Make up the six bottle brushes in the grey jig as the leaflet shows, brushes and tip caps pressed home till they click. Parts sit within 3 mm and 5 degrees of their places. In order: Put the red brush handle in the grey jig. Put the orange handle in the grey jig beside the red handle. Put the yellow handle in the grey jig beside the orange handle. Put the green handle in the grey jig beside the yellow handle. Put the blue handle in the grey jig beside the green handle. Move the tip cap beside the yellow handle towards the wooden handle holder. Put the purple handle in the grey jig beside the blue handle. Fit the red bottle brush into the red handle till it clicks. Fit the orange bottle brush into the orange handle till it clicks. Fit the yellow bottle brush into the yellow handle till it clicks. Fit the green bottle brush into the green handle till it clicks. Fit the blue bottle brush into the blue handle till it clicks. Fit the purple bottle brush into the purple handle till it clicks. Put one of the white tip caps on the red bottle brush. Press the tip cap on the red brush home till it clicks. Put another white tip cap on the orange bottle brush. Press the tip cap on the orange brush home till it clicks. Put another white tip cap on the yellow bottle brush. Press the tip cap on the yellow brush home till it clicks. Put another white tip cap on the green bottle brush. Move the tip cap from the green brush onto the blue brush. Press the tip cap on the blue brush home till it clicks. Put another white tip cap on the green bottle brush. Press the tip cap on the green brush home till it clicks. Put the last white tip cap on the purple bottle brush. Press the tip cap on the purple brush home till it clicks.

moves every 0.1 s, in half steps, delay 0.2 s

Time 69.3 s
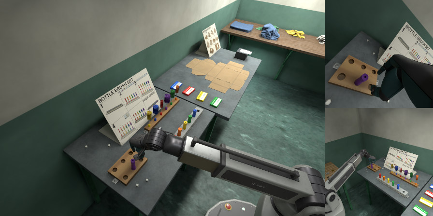C542 R479691377500600500430500572017t515522622i515573623m507537587r491531578l482532570e525646354

R491526487500494500500
R495548494499494501500
R497552500499494501500
R500540503
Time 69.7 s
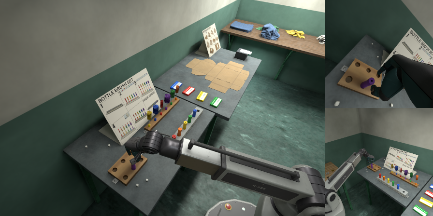C542 R476696373500600500427500568017t515522622i515573623m507537587r491531578l482532570e524650352

R501524501
R501510501
hold
R500500503
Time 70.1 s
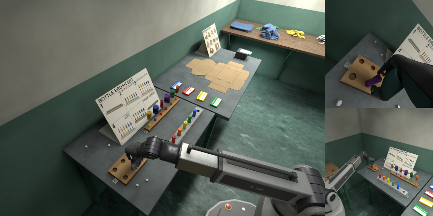C542 R476702373500600500426500567017t515522622i515573623m506537587r491531578l482532570e524655352

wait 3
R501498504
hold
hold
R501500501
hold
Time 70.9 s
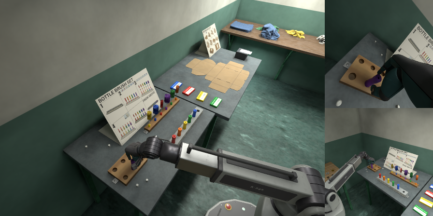C542 R477702373500600500426500567017t515522622i515573623m506537587r491531578l482532570e524655352

Rt500501500i500497500
Rt500504501i500493500
Rt500504500
Rt500504500i501493499
Rt500505500i501495500
hold
